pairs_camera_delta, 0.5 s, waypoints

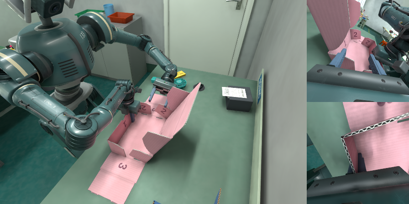R -110 89 908, 8 75 65, 92 20 -34, 3. L 23 0 851, -36 79 -49, -93 -34 12, 68. Base. Camera 676, -6 -75 -66

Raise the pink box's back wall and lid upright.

R: position x=-1 y=+5 z=+5 rotation rx=+0.2 ry=-0.6 rz=+0.7 grip=-3 | L: position x=-35 y=+8 z=+30 rotation rx=-6.0 ry=+9.9 rz=-5.0 grip=+1 | base forward=+0 left=+0 turn_left=+0.0
